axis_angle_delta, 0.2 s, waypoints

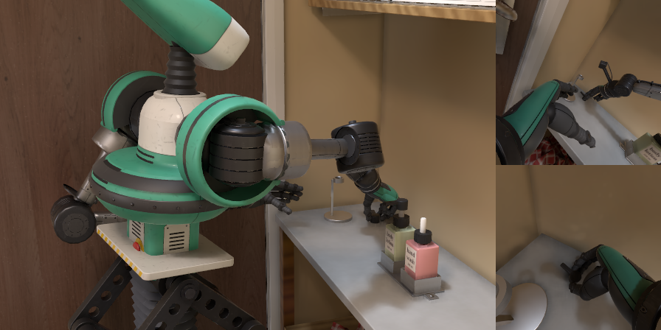R 648 90 19, 7 34 -94, 98 -22 0, 21, tips 15 26 124, 24 61 126, 6 62 125, -10 40 61, -21 40 55. L 394 127 107, 66 -69 -30, -75 -65 -14, 96, tips 15 12 123, 21 -106 124, 4 -106 125, -13 -107 122, -28 -104 102. Base. Camera -474 -1121 652, 49 83 -28, 86 -51 -3

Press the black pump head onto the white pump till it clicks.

right position: 0.0 0.0 0.0; gripper: 2.4; thumb: 0.0 -0.1 0.0; index: 0.0 0.2 0.0; middle: 0.0 0.2 0.0; ring: 0.0 0.0 0.0; little: 0.1 0.0 0.0
left index: 0.0 0.0 0.0; middle: 0.0 0.0 0.0
base: 0.0 0.0 0.0
